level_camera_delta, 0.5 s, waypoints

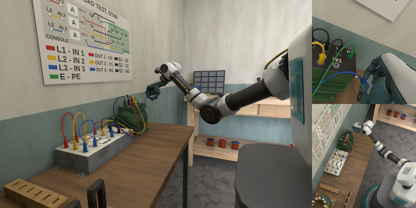R -33 130 914, -22 98 -1, -72 -16 68, 1, tips 18 35 106, 19 57 107, 7 45 62, -10 42 56, -22 42 51. Base. Camera 306, 0 17 99, 100 2 0

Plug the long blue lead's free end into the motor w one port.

R462472480471519528499t501506497i501494497m500499501r500500500l501499501 B500500500
